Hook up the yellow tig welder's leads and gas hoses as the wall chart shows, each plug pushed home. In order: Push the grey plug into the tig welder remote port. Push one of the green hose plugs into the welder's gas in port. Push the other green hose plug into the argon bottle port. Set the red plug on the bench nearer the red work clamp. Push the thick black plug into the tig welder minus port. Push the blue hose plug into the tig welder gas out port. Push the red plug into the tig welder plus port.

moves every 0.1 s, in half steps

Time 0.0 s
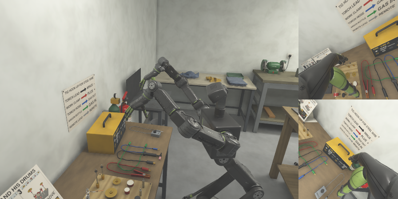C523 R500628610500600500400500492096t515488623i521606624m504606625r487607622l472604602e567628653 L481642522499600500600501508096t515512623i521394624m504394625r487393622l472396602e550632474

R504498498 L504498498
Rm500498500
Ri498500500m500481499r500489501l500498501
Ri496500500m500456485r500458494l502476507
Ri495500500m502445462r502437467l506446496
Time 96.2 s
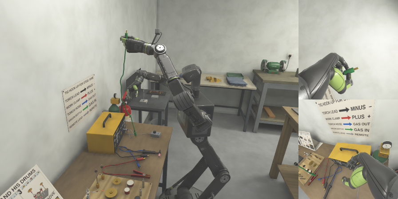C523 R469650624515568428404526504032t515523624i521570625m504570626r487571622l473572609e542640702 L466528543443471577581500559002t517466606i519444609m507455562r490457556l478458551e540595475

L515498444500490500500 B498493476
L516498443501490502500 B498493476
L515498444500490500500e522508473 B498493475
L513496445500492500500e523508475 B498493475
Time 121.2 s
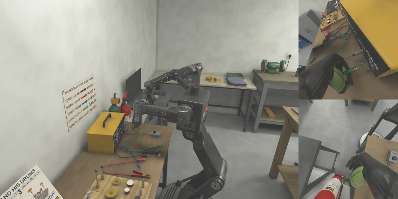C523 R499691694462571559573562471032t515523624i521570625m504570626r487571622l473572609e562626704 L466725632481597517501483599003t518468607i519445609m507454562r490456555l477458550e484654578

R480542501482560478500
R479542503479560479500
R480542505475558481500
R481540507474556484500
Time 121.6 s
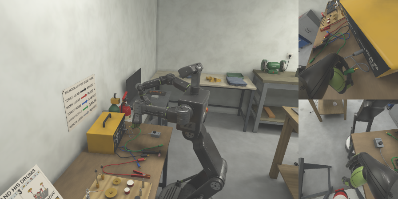C523 R495701695501584554560543432032t515523624i521570625m504570626r487571622l473572609e550636697 L466725632481597517501483599003t518468607i519445609m507454562r490456555l477458550e484654578

R484538508475552486500
R487530506478544491500
R491522504484534495500
R496512502491520495500
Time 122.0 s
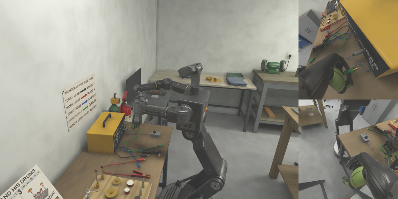C523 R493708696521591537539527412032t515523624i521570625m504570626r487571622l473572609e543646693 L466725632481597517501483599003t518468607i519445609m507454562r490456555l477458550e484654578

hold
hold
hold
hold
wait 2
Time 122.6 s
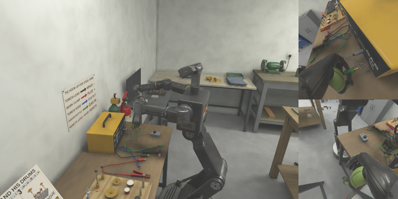C523 R493708696522591536538526411032t515523624i521570625m504570626r487571622l473572609e542647692 L466725632481597517501483599003t518468607i519445609m507454562r490456555l477458550e484654578

hold
hold
L480500505502500504500e505518511
L461500512501502506500e512524519
L470500508e510520515
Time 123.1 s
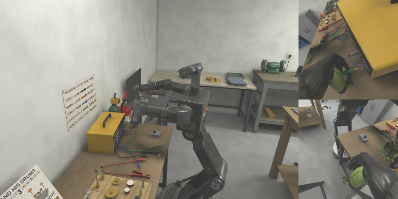C523 R493708696522591536538526411032t515523624i521570625m504570626r487571622l473572609e542647692 L460725634479596517502483599003t518468607i519445609m507454562r490456555l477458550e485656580

Lt501489493i504518487r500501501e504508504
Lt501490493r500500501
R503496496 Lt501492494i503516489
Lt501492495
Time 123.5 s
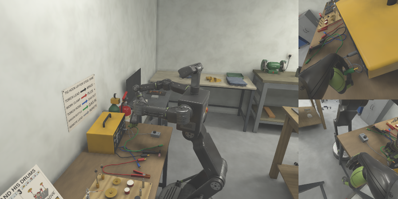C523 R493708696522591536538526411032t515523624i521570625m504570626r487571622l473572609e542647692 L460726634479596517502483599003t518467607i519445609m507454562r490456556l477458551e485657580

hold
hold
hold
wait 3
L496500497500502504500
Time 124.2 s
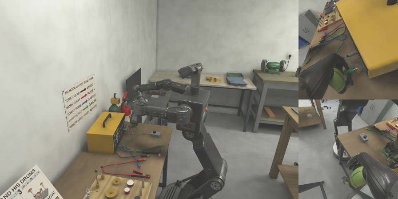C523 R493708696522591536538526411032t515523624i521570625m504570626r487571622l473572609e542647692 L460726634478596517502483599003t518468607i519445609m507454562r490456556l477458551e485657580

L490500498502504508500
L487498500e502512499
L484498499e504516498
L487500497e504512504
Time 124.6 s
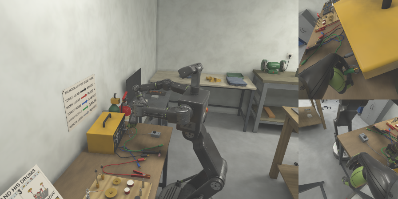C523 R493708696522591536538526411032t515523624i521570625m504570626r487571622l473572609e542647692 L457726634476595518504483598003t518468607i519445609m507454562r490456556l477458551e486659580

L490498498e505512506
L491496500501500502500e505512506
L492498497e504514503
Lt500490494i503517488e502508504
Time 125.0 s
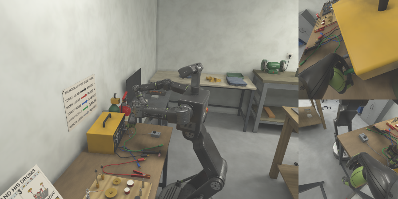C523 R493708696522591536538526411032t515523624i521570625m504570626r487571622l473572609e542647692 L455726634475595518505483598003t518468607i519445609m507454562r490456556l477458551e486661580

L496498497t501488492i504519486
Lt502485491i505521484
Lt502483489i505523482
L499496498t503481488i506524480
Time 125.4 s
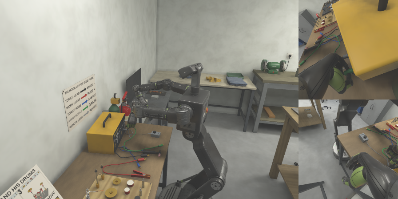C523 R493708696522591536538526411032t515523624i521570625m504570626r487571622l473572609e542647692 L455726634475595518505483598003t517467607i519445609m507454562r490456556l477458551e486661580

Lt503478485i507526477
L493496499t503479486
L487496500
L483498502i506526479
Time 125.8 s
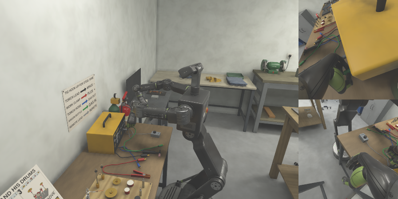C523 R493708696522591536538526411032t515523624i521570625m504570626r487571622l473572609e542647692 L453726635475595518504483598002t517466606i518444609m507454562r490456556l477458551e486661581

L481498503
L483496502
L482494500
L483496502
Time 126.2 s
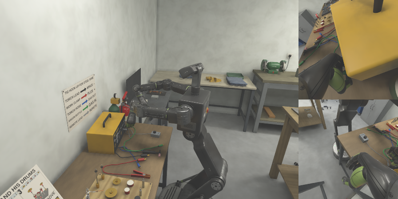C523 R494708696522591536538526411032t515523624i521570625m504570626r487571622l473572609e542647692 L452726635476595518504483598001t516465605i518443609m507454562r490456556l477458551e487661582

hold
L485498501t504480487
L485500501
L483500497
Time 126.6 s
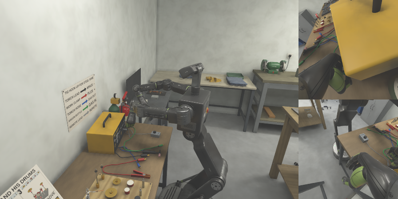C523 R494708696522591536538526411032t515523624i521570625m504570626r487571622l473572609e542647691 L452726635475595518504483598001t515464604i518443609m507454562r490456556l477458551e488662583

L482500495
L480498496
L480496496
hold
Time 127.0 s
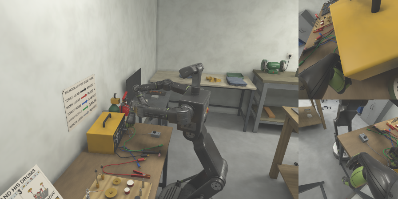C523 R494708696522591536538526411032t515523624i521570625m504570626r487571622l473572609e542647691 L452726635475595518504483598000t514464604i518442610m507454562r490456556l477458551e488662583

L481496498
hold
R499498498
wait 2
L482494495
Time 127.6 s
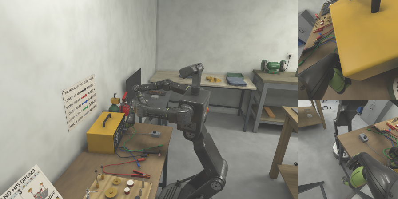C523 R494708696522591536538526411032t515523624i521570625m504570626r487571622l473572609e542647691 L452726636475595518504483598000t514463604i518442610m507454562r490456556l477458551e488662583

L483492493
L482492495
L483494497
L484496499
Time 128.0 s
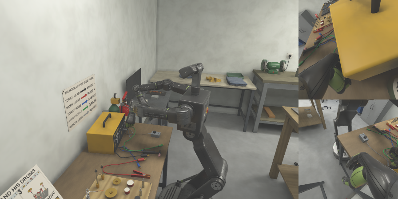C523 R494708696522591536538526411032t515523624i521570625m504570626r487571622l473572609e542647691 L451726635475595518504483598000t514463604i518442610m507454562r490456556l477458551e488661583

hold
L483498497
L482500495
L482498491
hold
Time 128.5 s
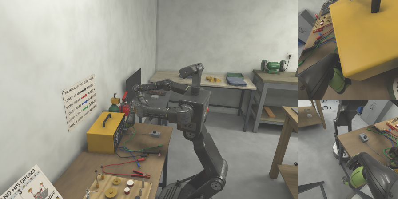C523 R494708696522591536538526411032t515523624i521570625m504570626r487571622l473572609e542647691 L451726635475595518505482598000t514464604i518442610m507454562r490456556l477458551e488662583

L482496491
L482494491
L481494494
L482496495
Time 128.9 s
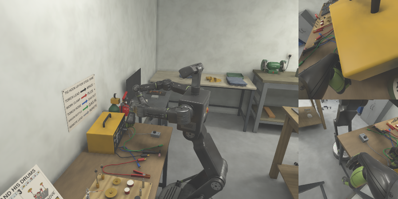C523 R494708696522591536538526411032t515523624i521570625m504570626r487571622l473572609e542647691 L451726635476595518505483598000t513463604i518442610m507454562r490456556l477458551e487661582

hold
hold
L480492492
L482490491
L481492494
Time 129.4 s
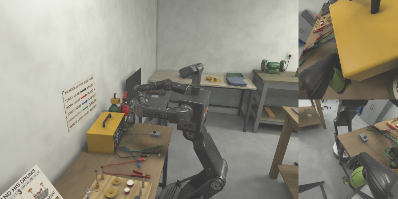C523 R494708696522591536538526411032t515523624i521570625m504570626r487571622l473572609e542647691 L451726635476595518505482598000t513464604i518442610m507454562r490456556l477458551e487661582

L482494495
L485496496
L487498497
L487500495
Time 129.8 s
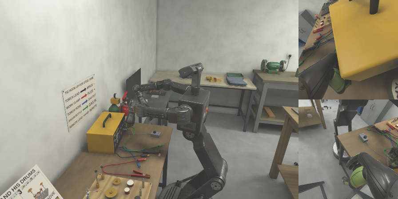C523 R494708696522591536538526411032t515523624i521570625m504570626r487571622l473572609e542647692 L451726635475595518504483598000t514464604i518442610m507454562r490456556l477458551e488661583

L487500491
L485500487
L484498486
L484496486
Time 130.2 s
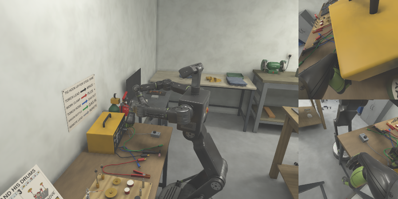C523 R494708696522591536538526411032t515523624i521570625m504570626r487571622l473572609e542647692 L451726635475595518505482598000t514464604i518443610m507454562r490456556l477458551e487661582

L485494487
L486496489
L485496492
L486496494
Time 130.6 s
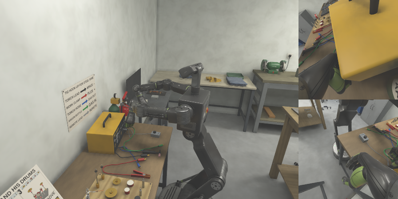C523 R494708696522591536538526411032t515523624i521570625m504570626r487571622l473572609e542647692 L451726635476595518505482598000t514464604i518443610m507454562r490456556l477458551e487661582

hold
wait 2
Rt500499500i500502501m500500499
Rt499492501i499511502m500491494r500495498l500499500
Rt499479502i497523502m501478478r501479485l503486495
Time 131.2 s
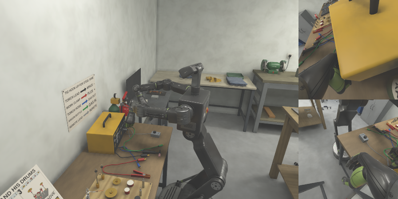C523 R494708696522591536538526411034t515522625i521574626m504568624r487570621l473572609e542647692 L451726635476595518505483598000t514464604i518442610m507454562r490456556l477458551e488661582

Rt500470499i495529498m502474460r502472467l506471481
Rt501473497i496524496m502483461r503476454l506470463
Rr502491461l502481459
Rm500499491r501498482
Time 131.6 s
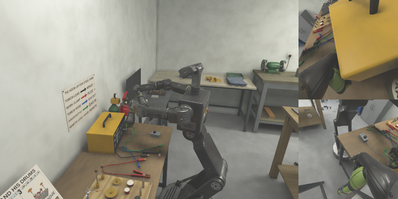C523 R494708696522591536538526411068t515490623i516605624m506542580r490539574l478538573e542647692 L451726635476595518505483598000t514464604i518442610m507454562r490456556l477458551e488661582

Rm500501495r500500496l500500490
Rr500500497l501501496
Rt499510502i499494502m500501497l501501497 L487496491t505486492i505522485
Rt499516500i499488502r500501497 L494496492t502495498i502509496
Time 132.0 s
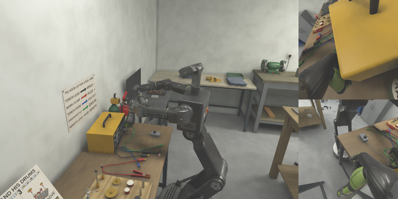C523 R494708696522591536538526411069t515490623i516605624m506543575r490540567l479539561e542647692 L451726635475595518505482598000t514464604i518443610m507454562r490456556l477458551e487661582

Rt500516497i500488501 L503498492t500501500i500499500
Rt500511493i500489497 L504498494t500503500i500497500
Rt501511486i500490491 Lt499505500i499496499
Rt501510486i501487482 Lt500512500i498488497m500501505r500502503l500501501
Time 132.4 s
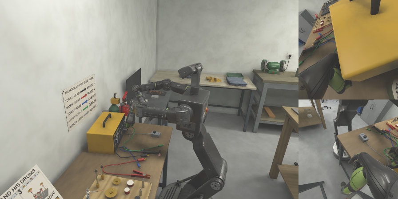C523 R493708696522591536538526411041t515509617i515587622m506543574r490540566l479539560e542647692 L451726635475595518505483598005t513467605i518439610m507454562r490456556l477458551e487661582

Rt501512489i501489485 L504494494t503513501i499490497m500501506r500501503l501501503
Rt501512495i501490491 L509476496t503508501i499493498m500502508r500501505l501502504
Rt501508498i501490498 L517458494t503499502m500501507r500501503l501502506
Rt500505499i500497499m500500499r500500499l500500499 L540448491t501496501r500503504
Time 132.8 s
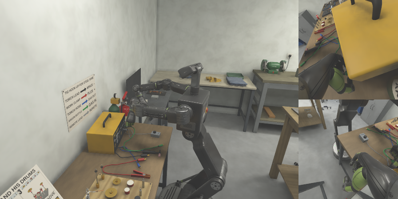C523 R493708696522591536538526411020t517523606i517573607m506543574r490540566l479539560e542647692 L452721635475595518505483598020t516478606i517430607m507457571r490458561l478460555e486659580

Rt500499500i500497500m501500500r499500500 L565450488502498499500i500501500m500500503r500501505l500500503e486460480
Rt500499500i500498500 L581452484507486501500r500501504l500500502e486444480
Rt500500501i500497501e495504494 L581452480515472504500e487436478
Rt501504499i501495499m500500499r500500499 L571458476523458506500r500500501e485456470
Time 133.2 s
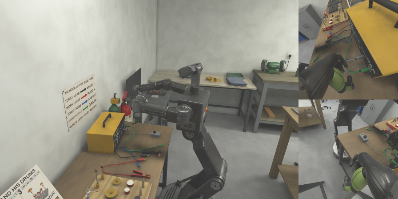C523 R493709696522591536538526411018t517524606i517569607m507543574r490540566l479539559e542647692 L468712632471593521495477597016t517475607i517431607m507457574r490460565l478460559e482648575

Rt501513496i502488495m500500497r501500497l500500498 L553460476529448508500l501500501
Rt500503499i500497499m499500500r501500500l501500500 L539466479529442508500
R504498494500500500500t500497501i499504502r500500501l500500501 L531468480527440509500
R513498476498502501500 L521468483523438511500
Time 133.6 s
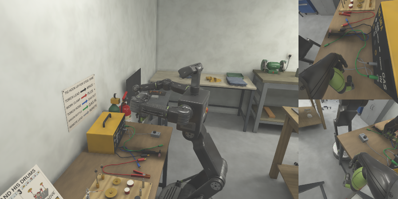C523 R493708696522591536538526411009t517529605i518564606m506543573r490540565l479539559e542647692 L476704628455586525461456581016t517475606i517431607m507457574r490460566l479460560e479644567

R526498454496506500500m500500501 L513468487520436513500
R537496430494508501500 L510468488512436512500
R543496416492508502500 L505470488509436509500
R546496408491510500500 L501474488504434504500
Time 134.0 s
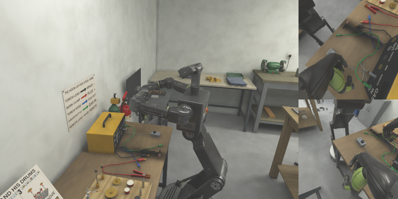C523 R500708683523592532534523409015t517525606i517568608m506543574r490540566l478539560e549645699 L477697625440579509434444550016t517475606i517431607m507457574r490460566l479460560e479641565

R546498404491510500500 L496476488500434500500
R545498402491510500500 L496478491496436493500e506484513
R543500403490512498500 L496480491496436487500e505480506
R540504400490512498500 L495482489498438479500e499496498
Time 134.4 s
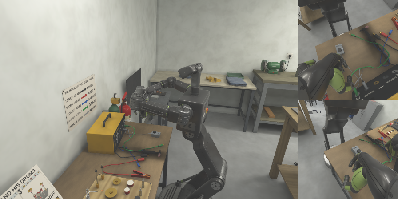C523 R510709662525594524527517405015t517525606i517568608m506543574r490540566l478539560e554644702 L477693622447582479415448514016t517475606i517431607m507457574r490460566l479460560e479638566

R536506397489512501500 L492484488500440473500e495510489
R532508397489512501500 L489488487503442470500
R526510398489512501500 L488490486506444466500
R520514396490510503500 L486492485511448463500
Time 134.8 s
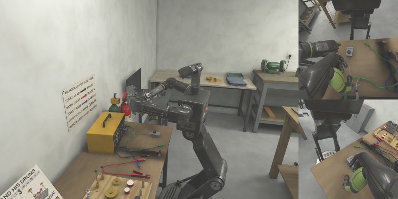C523 R517711641527595516519511402015t517525606i517568608m506543574r490540566l478539560e553646701 L476691620480591464409469474016t517475606i517431607m507457574r490460566l479460560e478641562

R516518396490512503500 L481494485515448463500
R511520396490512503500 L479496484519450462500
R509522397489512501500e462514468 L476496483522452463500
R510524403490510503500 L477498485523454466500
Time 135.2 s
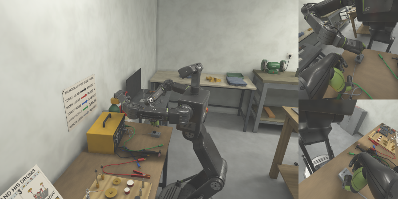C523 R519716618527596507511504401015t517525606i517568608m506543574r490540566l478539560e546649696 L473690617518595476421500439016t517475606i517431607m507457574r490460566l479460560e475649550

R508526418492510502500 L478500486524456468500
R507532447 L483500488521466474500
R504534476496504502500 L488500490515474481500
R502522495 L496498497508486489500
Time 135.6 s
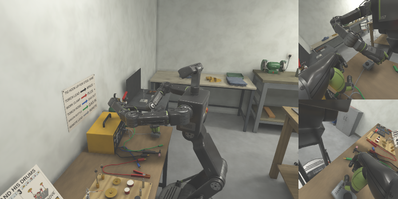C523 R520722606526597502506501400015t517525606i517568608m506543574r490540566l478539560e540653690 L469690615540592498442524422016t517475606i517431607m507457574r490460566l479460560e474656538

hold
hold
hold
hold
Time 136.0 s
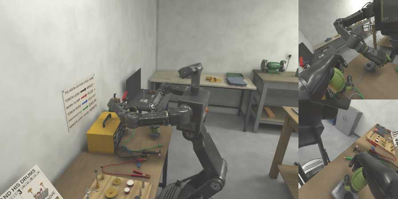C523 R521723606526597501506500400015t517525606i517568608m506543574r490540566l478539560e541654690 L469690616542591500444526422016t517475606i517431607m507457574r490460566l479460560e474657537

L502498499
hold
R502500504
hold
hold
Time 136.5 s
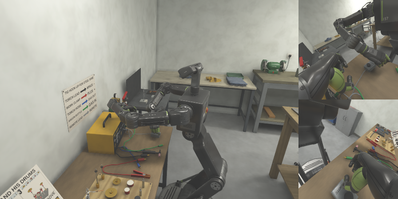C523 R520724606526597501506500400015t517525606i517568608m506543574r490540566l478539560e541654690 L469690616542591500444526422016t517475606i517431607m507457574r490460566l479460560e474657537

hold
B500500501
B500500510
B500500526
B500500543
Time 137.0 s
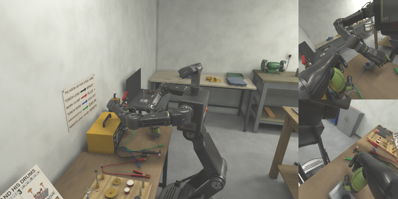C523 R519724603526597502511500401015t517525606i517568608m506543574r490540566l478539560e537654689 L468690610542591502447526419016t517475606i517431607m507457574r490460566l479460560e476657534

B500500556
B500500563
B500500564
B500500560
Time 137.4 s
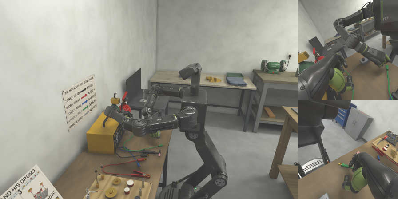C523 R517724590525597507529500404015t517525606i517568608m506543574r490540566l478539560e520654678 L465690587541591510463526411016t517475606i517431607m507457574r490460566l479460560e487657515

R503498501 B500500549
B500500533
B500500515
hold
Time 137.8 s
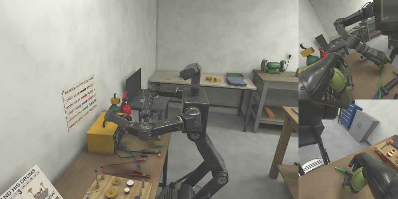C523 R517724584524597510537500407015t517525606i517568608m506543574r490540566l478539560e510654671 L465690577540591513471526408016t517475606i517431607m507457574r490460566l479460560e495657505

hold
hold
hold
hold
R510514493500496500500
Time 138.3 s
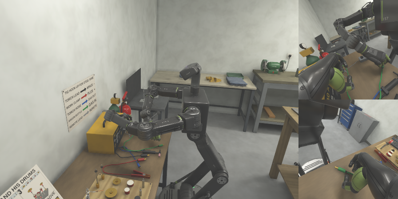C523 R517724585524597509536500407015t517525606i517568608m506543574r490540566l478539560e510654671 L465690578540591513471526408016t517475606i517431607m507457574r490460566l479460560e494657505

R519532488500494500500
R523544484500492500500
R523548484500490500500
R515546490
